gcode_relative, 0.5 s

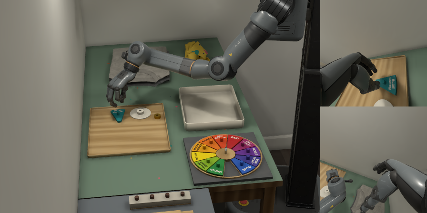R 589 91 488, 0 0 -100, 100 0 0, 96, tips 17 -13 122, 29 106 123, 6 107 125, -18 107 121. L 673 272 81, 3 7 -100, -58 -81 -8, 25, tips 17 -26 123, 25 -68 125, 6 -68 124, -13 -40 67. Base. Camera 129 2055 1189, 17 -83 -52, -98 -18 -3

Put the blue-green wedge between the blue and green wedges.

T2 G91 G1 X3.4 Y-3.0 Z-16.3 A0.0 B-0.3 C0.0 S25.5
